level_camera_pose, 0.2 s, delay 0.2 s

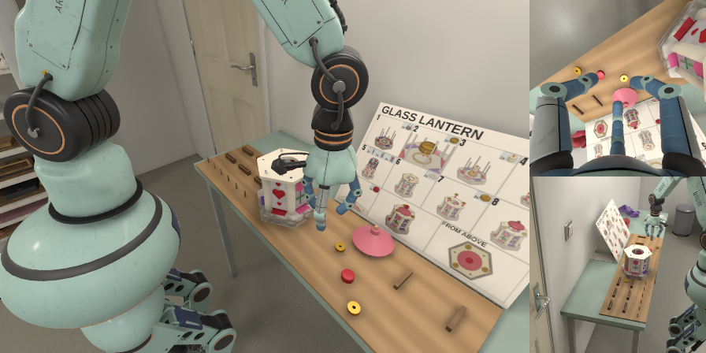R 96 346 361, 0 100 0, 40 0 92, 49, tips 0 -40 147, 25 14 147, -25 14 147. Base. Camera 513, -4 58 81, 100 7 0
R524587340500600500540500592049t500500500i500500500m500500500 B500500500

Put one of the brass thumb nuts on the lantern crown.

R529594326500600500540500592029t500511499i494496498m506497498
